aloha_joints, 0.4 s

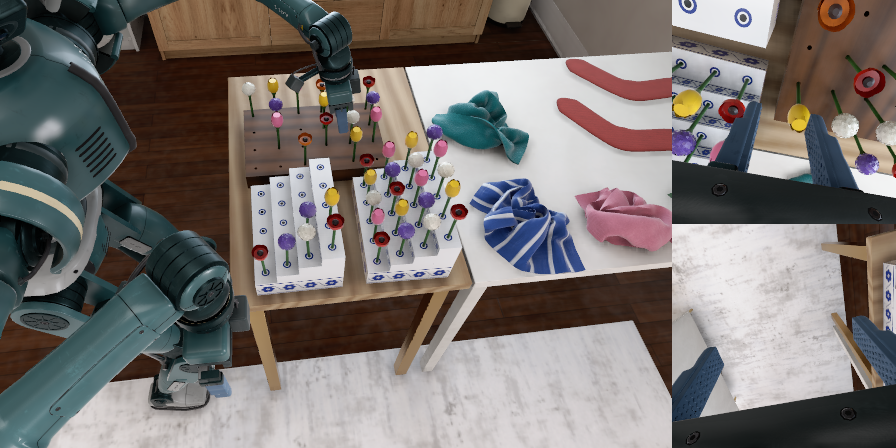R joints -7 98 26 125 -72 100 -141, 314 -363 319, 0 0 -100, 0 100 0, 110. L joints 93 33 -94 87 -93 83 -125, 541 151 214, 14 0 -99, -2 100 -1, 39. Torso joints 402. Base. Camera 418 -599 945, 9 55 -83, 99 -11 3
[1.626, 0.581, -1.642, 1.523, -1.632, 1.449, -2.175, 0.35, -0.131, 1.712, 0.459, 2.186, -1.264, 1.750, -2.457, 1.00, 0.402, 0.000, 0.000, 0.000]

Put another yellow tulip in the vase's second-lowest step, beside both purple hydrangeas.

[1.566, 0.561, -1.653, 1.342, -1.652, 1.381, -2.328, 0.35, -0.131, 1.712, 0.459, 2.187, -1.264, 1.751, -2.457, 1.00, 0.402, 0.000, 0.000, 0.000]
